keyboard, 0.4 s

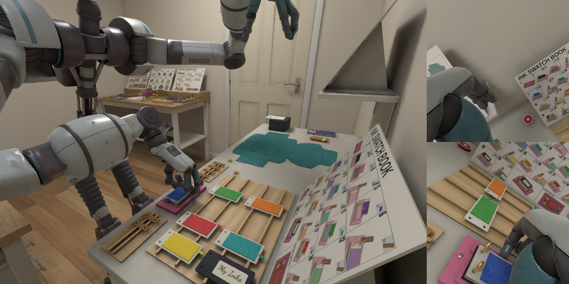R -109 389 573, 0 100 -1, 83 -1 -56, 34, tips 22 21 138, 24 96 140, 9 54 91. L 168 -84 717, 0 100 0, -84 0 54, 119, tips 22 14 152, 30 -130 154, 6 -130 154. Base. Camera 412, -1 36 93, 100 2 0

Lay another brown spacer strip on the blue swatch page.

R> a1 r18 s1 q2 thumb 1 0 0 middle 0 0 1
